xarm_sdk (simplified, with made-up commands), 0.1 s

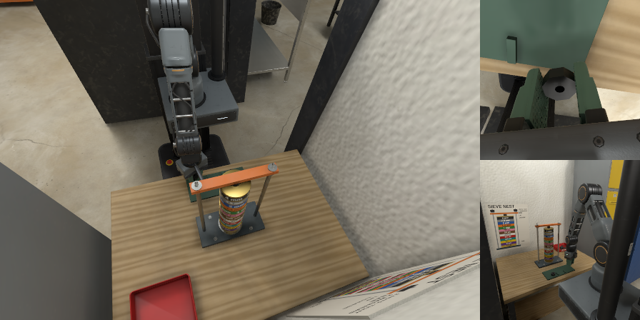R 404 -56 69, 0 -1 -100, 36 -93 1, 29. Base. Camera 852 -89 807, -52 25 -82, 33 94 8
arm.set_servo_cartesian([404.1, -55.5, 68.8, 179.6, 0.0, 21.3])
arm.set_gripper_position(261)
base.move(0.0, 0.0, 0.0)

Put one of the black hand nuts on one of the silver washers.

arm.set_servo_cartesian([404.4, -55.5, 95.8, 179.7, 0.0, 21.3])
arm.set_gripper_position(4)
base.move(0.1, 0.0, 0.0)
